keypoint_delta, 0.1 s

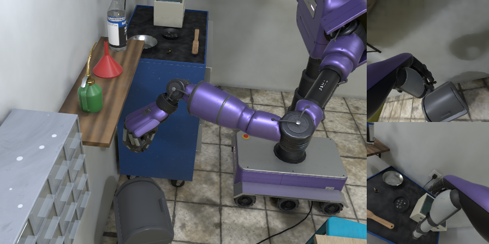R 46 633 1953, 0 100 0, -100 0 7, 168, tips 26 -19 216, 37 182 218, 7 183 219, -22 184 213, -49 181 180. L -118 1092 1179, 0 100 0, 97 0 25, 5, tips 26 -64 217, 42 -98 219, 11 -94 219, -18 -75 98, -39 -73 89. Camera 1858, 4 63 78, 100 -6 0

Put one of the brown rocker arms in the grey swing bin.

R500500500500499500500500500t500500500m500500500r500500500 L477539476486500497497498498t501490497i498505498m500504498r500500500l501501500
